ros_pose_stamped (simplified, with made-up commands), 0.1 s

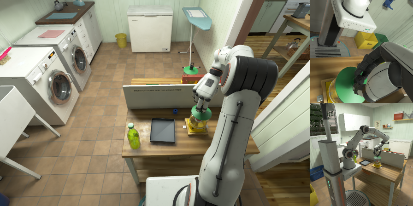R 530 -150 209, -2 -1 -100, -74 67 0, 19, tips 21 46 176, 34 85 178, 9 87 178, -14 60 80, -31 59 72. Base. Camera 21 152 827, 67 -2 -74, -4 -100 0
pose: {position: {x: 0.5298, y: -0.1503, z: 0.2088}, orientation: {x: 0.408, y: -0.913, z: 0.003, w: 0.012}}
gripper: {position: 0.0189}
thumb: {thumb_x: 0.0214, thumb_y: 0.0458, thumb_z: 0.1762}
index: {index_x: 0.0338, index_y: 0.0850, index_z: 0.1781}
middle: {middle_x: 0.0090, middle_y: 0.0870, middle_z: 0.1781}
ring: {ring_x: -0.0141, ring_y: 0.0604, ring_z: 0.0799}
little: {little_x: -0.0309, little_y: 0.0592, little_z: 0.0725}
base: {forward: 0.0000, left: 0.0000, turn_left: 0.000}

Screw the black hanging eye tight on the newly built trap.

pose: {position: {x: 0.5310, y: -0.1503, z: 0.2096}, orientation: {x: 0.339, y: -0.941, z: 0.001, w: 0.002}}
gripper: {position: 0.0166}
thumb: {thumb_x: 0.0216, thumb_y: 0.0461, thumb_z: 0.1762}
ring: {ring_x: -0.0143, ring_y: 0.0608, ring_z: 0.0797}
little: {little_x: -0.0303, little_y: 0.0590, little_z: 0.0729}
